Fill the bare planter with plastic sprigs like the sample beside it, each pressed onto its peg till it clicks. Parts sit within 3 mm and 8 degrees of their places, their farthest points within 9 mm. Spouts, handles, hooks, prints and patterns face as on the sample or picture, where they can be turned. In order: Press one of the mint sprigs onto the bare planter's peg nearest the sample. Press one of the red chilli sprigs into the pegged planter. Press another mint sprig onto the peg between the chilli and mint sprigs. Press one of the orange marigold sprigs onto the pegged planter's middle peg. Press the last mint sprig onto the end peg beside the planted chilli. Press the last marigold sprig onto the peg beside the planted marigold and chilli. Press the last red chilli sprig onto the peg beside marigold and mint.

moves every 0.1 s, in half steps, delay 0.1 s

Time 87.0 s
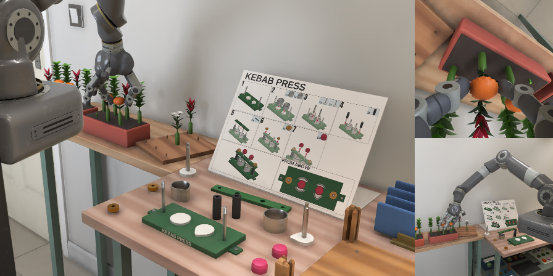C520 R429603635501595531402495519034t500470676i530595676m500527679r470596676e447477537

R499454498i500517491m500508500r500516491
R502434499i500517491r500521487
R507414500i500516489r500519486
R517406502497504499500i500514489r500513490
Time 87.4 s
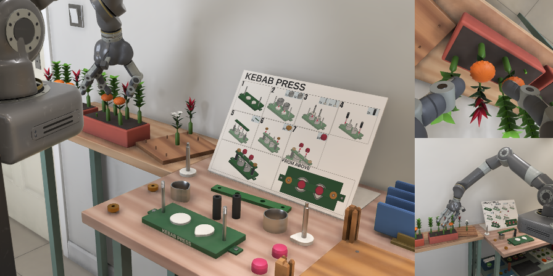C520 R429593635501595531402495519048t500463676i530609669m500535678r470609669e447471534

R536412507497510499500i500512491r500509493
R557430511497514499500
R576460516497518499500i500504497r500503498
R592486519496522498500
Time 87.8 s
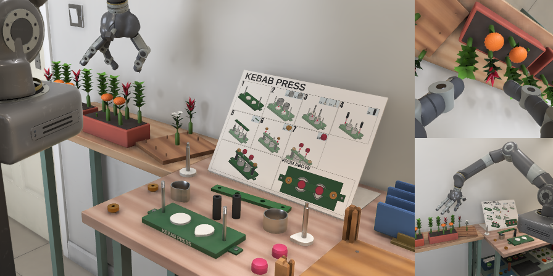C520 R437574636504595530403496525050t500462676i530623658m500536678r470624658e447464528

R597510520496524498500e523534517
R597524520496524498500r500501499
R596536518497522499500
R589542518499522498500
